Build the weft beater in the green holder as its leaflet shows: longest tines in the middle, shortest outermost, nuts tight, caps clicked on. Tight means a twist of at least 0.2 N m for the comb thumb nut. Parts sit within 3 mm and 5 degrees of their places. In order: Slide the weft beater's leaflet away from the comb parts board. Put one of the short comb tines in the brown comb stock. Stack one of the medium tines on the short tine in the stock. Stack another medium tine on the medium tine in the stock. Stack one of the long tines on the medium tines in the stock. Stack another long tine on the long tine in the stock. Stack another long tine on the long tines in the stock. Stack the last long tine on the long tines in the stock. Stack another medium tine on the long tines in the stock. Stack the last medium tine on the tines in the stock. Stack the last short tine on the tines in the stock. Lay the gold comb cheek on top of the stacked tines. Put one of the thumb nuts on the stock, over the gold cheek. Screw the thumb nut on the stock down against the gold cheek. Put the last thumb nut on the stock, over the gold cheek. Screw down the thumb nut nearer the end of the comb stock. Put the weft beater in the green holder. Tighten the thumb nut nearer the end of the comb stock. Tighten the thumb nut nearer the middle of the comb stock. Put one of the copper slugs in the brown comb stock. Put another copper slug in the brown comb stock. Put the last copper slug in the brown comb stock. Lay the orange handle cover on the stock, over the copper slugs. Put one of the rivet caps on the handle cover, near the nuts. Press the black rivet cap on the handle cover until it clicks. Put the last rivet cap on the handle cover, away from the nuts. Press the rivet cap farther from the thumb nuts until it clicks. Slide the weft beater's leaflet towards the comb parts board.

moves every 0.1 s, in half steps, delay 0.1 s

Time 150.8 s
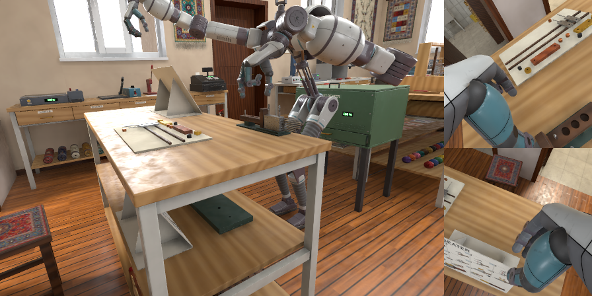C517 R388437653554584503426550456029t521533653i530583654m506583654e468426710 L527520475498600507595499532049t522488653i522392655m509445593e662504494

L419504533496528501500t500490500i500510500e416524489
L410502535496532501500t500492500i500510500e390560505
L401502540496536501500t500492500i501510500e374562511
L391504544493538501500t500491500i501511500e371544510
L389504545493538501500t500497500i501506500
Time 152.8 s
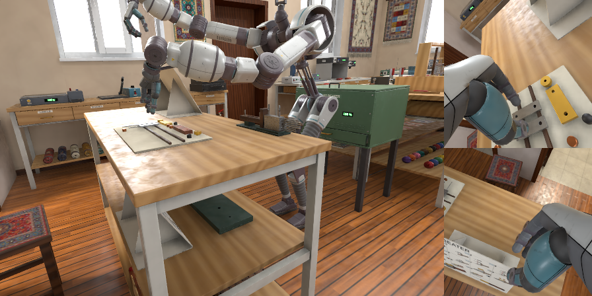C517 R388437653554584503426550456029t521533653i530583654m506583654e468426710 L422536517488599492555500417016t521468653i523416654m509446593e547503521

L469510510497510503500
hold
L497502500498502501500
hold
hold
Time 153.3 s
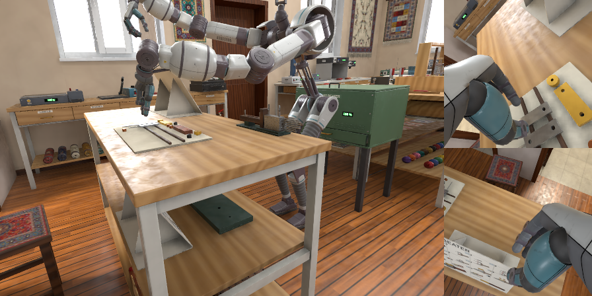C517 R388437653554584503426550456029t521533653i530583654m506583654e468426710 L416538519486599492550500413016t521468653i523416654m509446593e539497526

L497516505
L493532511
L493538511
L495532507
R500500500 L498526501
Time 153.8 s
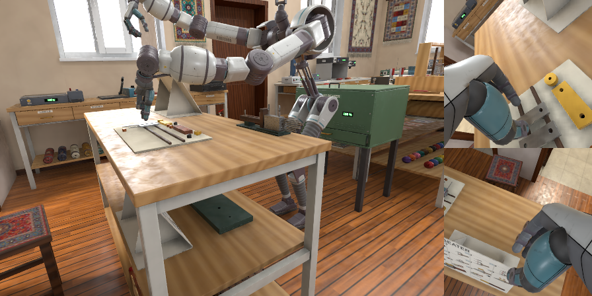C517 R388437653554584503426550456029t521533653i530583654m506583654e468426710 L415543520486599492549500413016t521468653i523416654m509446593e538499528

L500520500
L500510500
hold
L500500500t501501500
hold
hold
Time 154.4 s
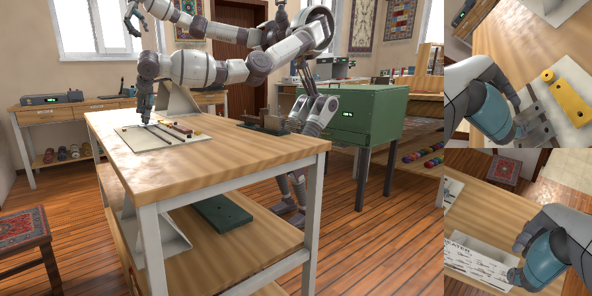C517 R388437653554584503426550456029t521533653i530583654m506583654e468426710 L415547521486599492549500413016t521468653i523416654m509446593e538500529

L500502503
L498502504
L498504507
L497502505
L498506504
L500510500t500499500
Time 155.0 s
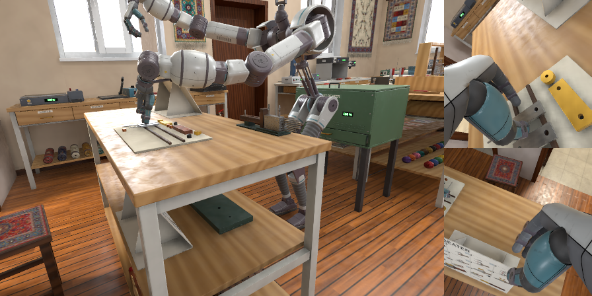C517 R388437653554584503426550456029t521533653i530583654m506583654e468426710 L414547522486599492549500413017t522469653i523416654m509446593e538500530

L500514500
L500514500
hold
hold
Lt500499500
Lt500496500i500503500
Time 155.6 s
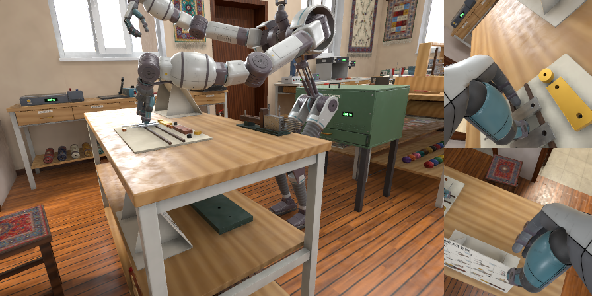C517 R388437653554584503426550456029t521533653i530583654m506583654e468426710 L414549522486599492550500413016t522468653i523417654m509446593e538501530

hold
Lt499496500
Lt500496500i501504500
Lt500496500
Lt500496500i500504500
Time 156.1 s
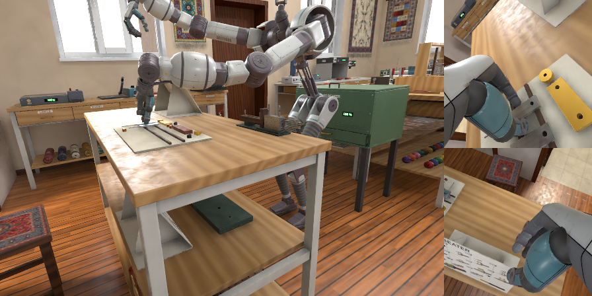C517 R388437653554584503426550456029t521533653i530583654m506583654e468426710 L414549522486599492550500413010t521463653i523418655m509446593e538501530

Li500505500
Lt500499499i500503499
Lt500494498i501508498m500500498
Lt501488496i502512496m500501496
Lt501487496i502513496
Lm500500496
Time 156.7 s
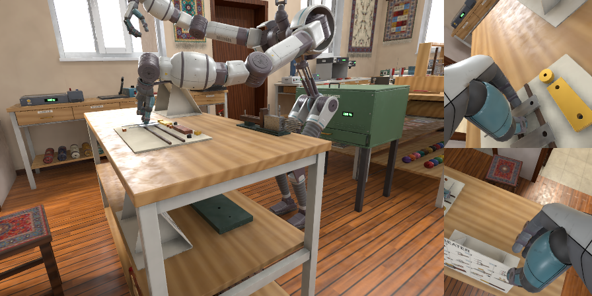C517 R388437653554584503426550456029t521533653i530583654m506583654e468426710 L414549522486599492550500413007t521460653i523421655m509446591e538501530

Lm500500496
Lm500500496
Lm500500496
hold
L500500500m500500496
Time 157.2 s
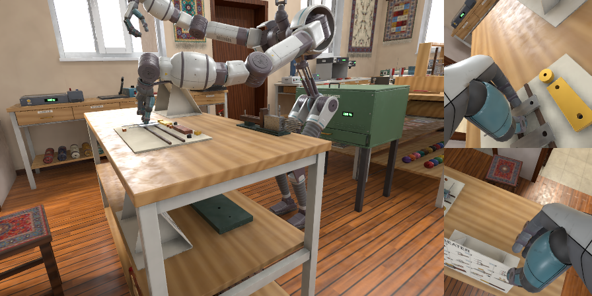C517 R388437653554584503426550456029t521533653i530583654m506583654e468426710 L414549522486599492550500413006t521460652i523421654m509446584e538501530

L500488500
L502470499t502491498i502511497m500499497
L513452494500496500500t501495499i501506499
L531446487500488500500t501496499i501505499m500498499
L556454477500480500500t501494499i501506499
